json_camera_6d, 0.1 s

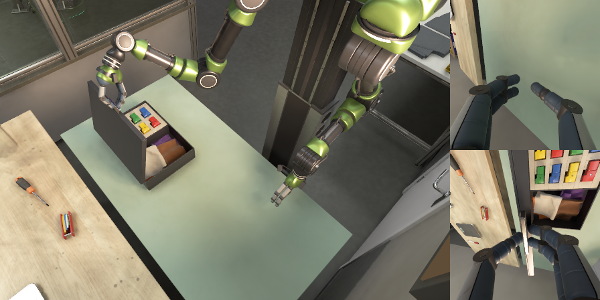R -424 -175 1139, -5 82 56, 70 -37 61, 5, tips 0 -10 144, 12 14 147, -12 10 146. L 213 204 1202, -52 78 35, 53 -4 85, 18, tips 0 18 146, 12 -17 147, -12 -17 146. Base. Camera 2084, 3 -55 -83
{"right": {"position": [-0.424, -0.175, 1.139], "rotation": [-0.713, -0.428, 0.555, 0.699, -0.372, 0.611], "gripper": 0.005, "thumb": [0.000, -0.010, 0.144], "index": [0.012, 0.014, 0.147], "middle": [-0.012, 0.010, 0.146]}, "left": {"position": [0.213, 0.204, 1.202], "rotation": [-0.673, -0.627, 0.392, 0.527, -0.035, 0.849], "gripper": 0.018, "thumb": [0.000, 0.018, 0.146], "index": [0.012, -0.017, 0.147], "middle": [-0.012, -0.017, 0.146]}, "base": [0.000, 0.000, 0.000]}

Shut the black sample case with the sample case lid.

{"right": {"position": [-0.402, -0.187, 1.158], "rotation": [-0.725, -0.418, 0.547, 0.681, -0.322, 0.658], "gripper": 0.000, "thumb": [0.000, 0.004, 0.138], "index": [0.012, 0.001, 0.141], "middle": [-0.012, -0.002, 0.141]}, "left": {"position": [0.214, 0.204, 1.202], "rotation": [-0.673, -0.628, 0.391, 0.526, -0.035, 0.850], "gripper": 0.018, "thumb": [0.000, 0.019, 0.146], "index": [0.012, -0.017, 0.146], "middle": [-0.012, -0.017, 0.146]}, "base": [0.000, 0.000, 0.000]}
